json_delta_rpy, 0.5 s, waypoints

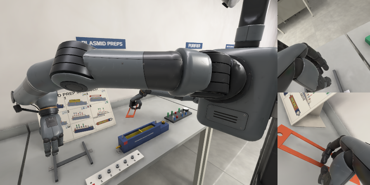R 658 -68 66, -1 -1 -100, 88 48 -1, 0, tips 17 35 107, 25 55 109, 6 45 65, -13 42 57. L 530 515 132, 19 12 -98, 98 0 19, 15, tips 17 -31 124, 25 -63 125, 6 -63 124, -13 -40 66. Base. Camera -14 536 491, 69 -66 -30, -70 -72 -2

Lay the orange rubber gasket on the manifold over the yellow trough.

{"right": {"position": {"x": -49.3, "y": 43.6, "z": 24.2}, "rotation": {"roll": 1.1, "pitch": 0.9, "yaw": 39.6}, "thumb": {"thumb_x": 1.0, "thumb_y": 3.1, "thumb_z": -1.5}, "index": {"index_x": 0.0, "index_y": -3.9, "index_z": -2.6}, "middle": {"middle_x": 0.0, "middle_y": -0.5, "middle_z": 0.7}, "ring": {"ring_x": 0.1, "ring_y": 0.0, "ring_z": -0.1}}, "left": {"position": {"x": -0.1, "y": 0.2, "z": -0.1}, "thumb": {"thumb_x": 0.0, "thumb_y": -0.5, "thumb_z": 0.1}, "index": {"index_x": 0.5, "index_y": -0.4, "index_z": 0.0}, "middle": {"middle_x": 0.0, "middle_y": -0.1, "middle_z": 0.0}, "ring": {"ring_x": -0.2, "ring_y": 0.4, "ring_z": -0.3}}, "base": {"forward": 0.2, "left": 0.0, "turn_left": 0.0}}
